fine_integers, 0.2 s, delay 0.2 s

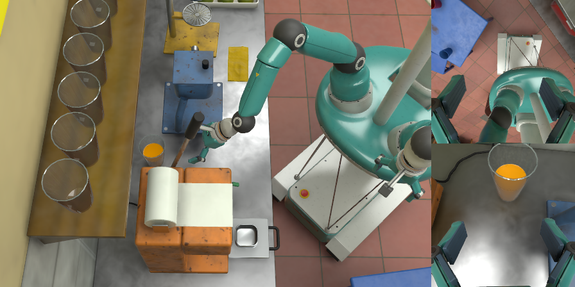R 644 -346 129, 58 -46 -68, -59 -81 5, 96. L 415 198 439, 0 0 -100, 0 -100 0, 96. Camera 1063 238 1621, -30 -32 -90, -74 67 0
64432,-34601,12872,25158,-7839,10810,9598,41467,19753,43911,31404,-1,10,9600

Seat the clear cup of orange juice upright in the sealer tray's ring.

66658,-37394,10452,23318,-9032,12561,9600,41458,19755,43910,31404,0,9,9600
